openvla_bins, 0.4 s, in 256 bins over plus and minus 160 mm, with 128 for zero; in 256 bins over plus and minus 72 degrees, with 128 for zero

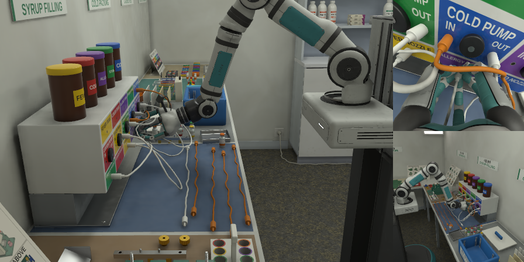R -200 6 1385, -93 37 4, 15 26 95, 11, tips 0 -14 144, 13 -4 144, 8 11 145, -7 12 145, -12 -5 145. Base. Camera 1375, -2 -94 -33

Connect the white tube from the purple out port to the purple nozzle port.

143 125 127 128 128 128 63 128 119 130 136 125 131 134 137 131 123 135 131 119 125 131 128 128 128
